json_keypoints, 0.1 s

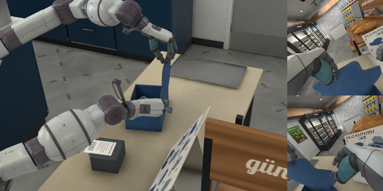R 990 58 222, 4 85 -53, 100 -4 0, 24, tips 21 36 153, 30 80 154, 6 80 154. L 988 264 308, 17 1 -99, -98 -7 -17, 0, tips 22 -47 152, 29 -65 154, 6 -66 154. Base. Camera 1236 -1097 1084, -21 80 -57, 97 22 -4
{"right": {"points": [985.9, -43.8, 285.8, 968.5, 58.8, 222.2, 1012.3, 56.9, 222.3], "thumb": [21.0, 35.9, 153.2], "index": [29.9, 80.1, 154.4], "middle": [5.7, 80.1, 154.2]}, "left": {"points": [967.6, 262.1, 426.2, 977.8, 263.1, 306.2, 997.4, 264.4, 309.5], "thumb": [21.8, -46.5, 152.4], "index": [29.4, -65.4, 153.7], "middle": [6.0, -66.1, 154.4]}, "base": [0.0, 0.0, 0.000]}

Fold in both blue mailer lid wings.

{"right": {"points": [985.8, -43.8, 285.9, 968.5, 58.7, 222.2, 1012.1, 56.9, 222.3], "thumb": [21.0, 35.7, 153.5], "index": [29.9, 80.3, 154.5], "middle": [5.7, 80.1, 154.1]}, "left": {"points": [966.1, 261.8, 426.4, 976.8, 262.8, 306.5, 996.5, 264.2, 310.0], "thumb": [22.6, -55.6, 149.2], "index": [29.0, -59.7, 151.7], "middle": [6.3, -61.4, 152.4]}, "base": [-0.1, 0.0, 0.000]}
